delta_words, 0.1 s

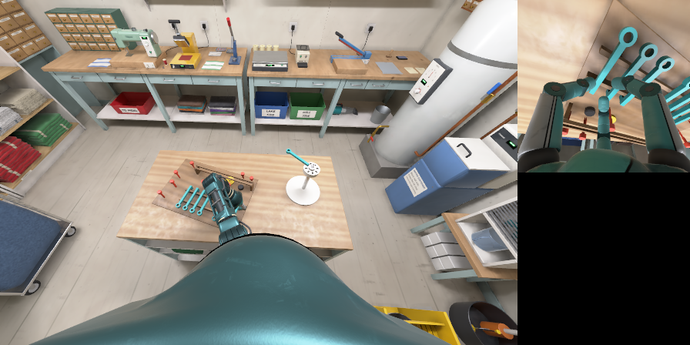R -123 820 364, -3 99 11, -94 -6 33, 29, tips 0 -23 152, 20 11 152, -20 12 152. Base. Head 3 55. Camera 1697, 0 82 58, 100 0 0

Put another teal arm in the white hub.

R left 4 down 9 near 2 tipnear 6 tipright 2 close 1t500501500i500500500m500500500 B500500500 E501500
